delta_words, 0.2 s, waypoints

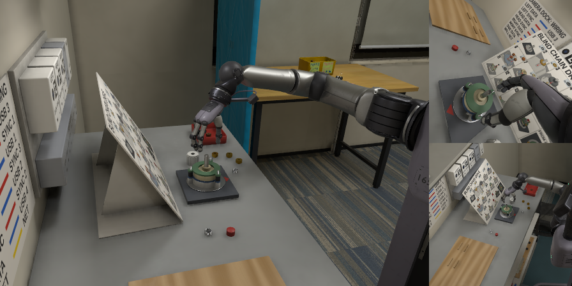R -1 426 878, 1 100 -7, -71 -4 -71, 62, tips 13 2 105, 20 75 106, 6 77 105, -8 34 55. Base. Camera 546, 2 43 90, 100 -4 0

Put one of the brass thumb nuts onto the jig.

R right 10 up 7 away 66 tipnear 1 tipleft 2 close 20t500512500i500490500m500488500r500500500 B500500500
